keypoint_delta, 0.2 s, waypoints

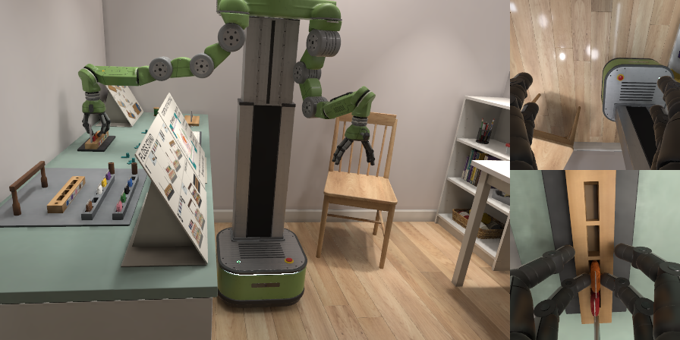R -685 446 1668, 2 100 5, 99 -2 13, 40, tips 18 -28 146, 18 28 146, -18 12 148, -18 -12 147. L 428 449 1469, 0 100 0, -99 0 -13, 126, tips 18 74 147, 18 -74 147, -18 -74 147, -18 74 147. Base. Camera 502, 2 33 94, 100 -6 0

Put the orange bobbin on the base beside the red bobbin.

R500503505503501494494502493t500500500i500500500m500485494r500512495 L500500500 B500500500
